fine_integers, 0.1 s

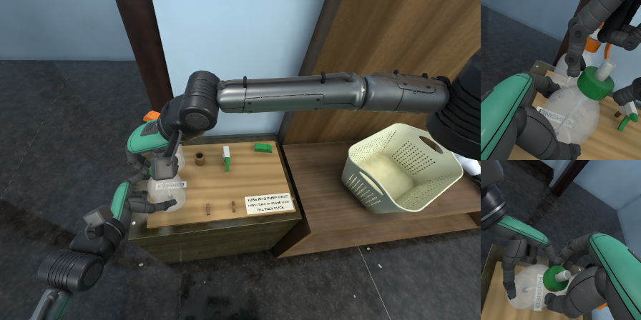R 555 89 596, 1 0 -100, 34 94 0, 41, tips 15 18 125, 23 75 126, 6 74 125, -10 41 62, -22 40 57. L 551 98 509, 39 -75 -53, -88 -47 2, 69, tips 15 -5 124, 23 -90 126, 7 -89 125, -10 -43 55, -22 -42 51. Base. Head -10 25. Camera 306 -16 976, 55 -16 -82, -15 -98 9
55533,8934,59560,5441,30879,-21,4126,1500,1832,12457,2350,7473,12561,579,7442,12537,-982,4107,6231,-2188,3999,5740,55136,9772,50912,20401,-12096,11214,6943,1476,-517,12405,2335,-8975,12564,659,-8943,12532,-999,-4336,5548,-2175,-4152,5078,0,0,0,-1739,4377

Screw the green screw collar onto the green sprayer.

55557,9052,59613,134,31445,128,4122,1470,1776,12459,2363,7408,12559,576,7449,12533,-980,4076,6365,-2168,4025,5762,55176,9772,50895,20398,-12091,11208,5465,1448,-2618,12297,2280,-8085,12573,656,-7905,12438,-1013,-4367,5527,-2134,-4151,5078,3,0,2,-1736,4378
